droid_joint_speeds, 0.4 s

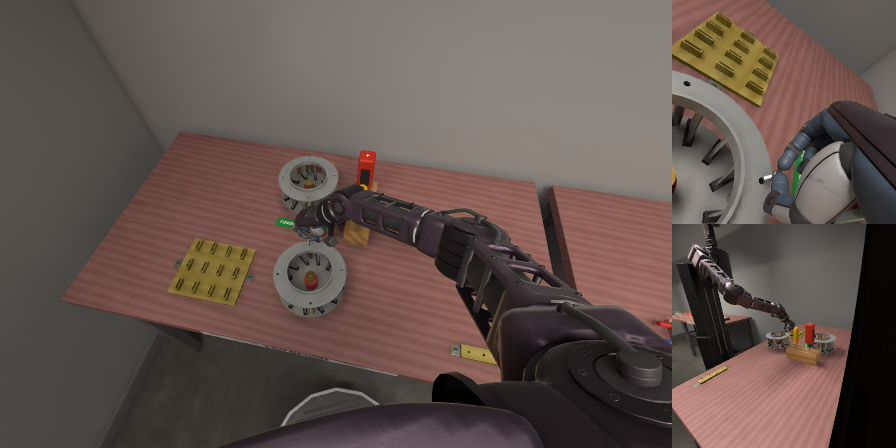R joints 45 23 -71 61 75 -37 -28, 531 -46 116, -5 3 -100, 60 80 0, 0, tips 14 29 91, 16 46 92, 6 36 61, -8 34 54, -18 33 49. Torso joints 910. Base. Head -14 56. Camera 120 -19 798, 54 -13 -83, -23 -97 0

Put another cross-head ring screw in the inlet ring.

[0.01, 0.00, -0.06, 0.06, -0.21, 0.01, 0.19, 1.00, 0.000, 0.000, 0.000, 0.000, 0.000, 0.000, 0.000, 0.000, 0.000, 0.000, 0.000, 0.000, 0.000, 0.000, 0.000, 0.000, 0.000, 0.000, 0.000, 0.00, 0.00]
